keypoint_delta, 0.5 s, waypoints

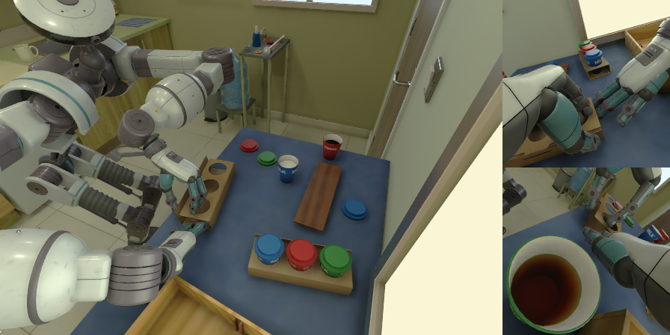R -181 649 329, 11 99 1, 22 -3 97, 35, tips 73 128 92, 37 178 119, 6 189 126. L -193 569 470, 7 94 -32, -97 14 19, 34, tips 21 -17 153, 30 -74 156, 6 -67 154. Camera 631, -2 67 74, 100 3 0

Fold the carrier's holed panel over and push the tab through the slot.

R503514508491496491484505461t499500500i501500500m503473521 L523507494496497503467507506t501483498i500511496m500503499
